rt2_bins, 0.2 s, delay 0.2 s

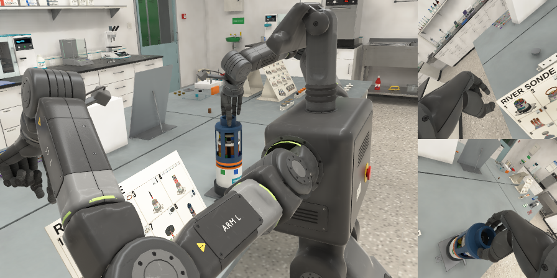R 383 -246 283, 0 0 -100, 59 -81 0, 55, tips 14 13 125, 21 83 126, 4 83 126, -13 74 122, -28 76 109. L 382 441 332, 0 0 -100, -100 0 0, 9, tips 15 -30 124, 15 -65 125, 6 -43 74, -10 -40 66, -22 -39 60. Base. Camera -161 747 626, 50 -80 -34, -85 -52 -3

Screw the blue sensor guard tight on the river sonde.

0 128 128 128 128 128 211 87 129 129 128 128 127 128 128 127 128 128 128 128 128 128 128 128 128 128 128 128 128 230 128 128 128 128 128 128 128 128 128 128 128 128 128 128 128 128 128 128
